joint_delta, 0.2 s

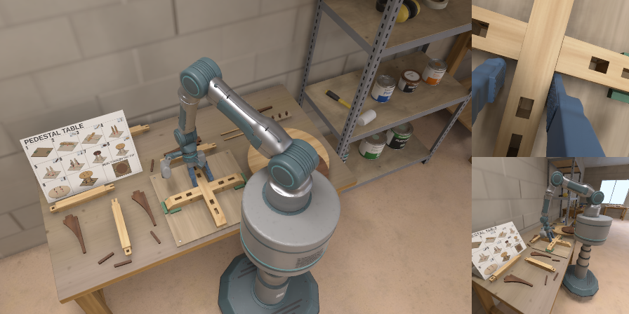R joints -25 64 105 18 31 9, 391 212 785, -36 1 -93, 2 100 0, 58. Torso joints 314. Base. Camera -563 516 2247, 55 -28 -79, -43 -90 2

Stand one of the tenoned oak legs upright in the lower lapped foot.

R506456521502519521500 B500500500
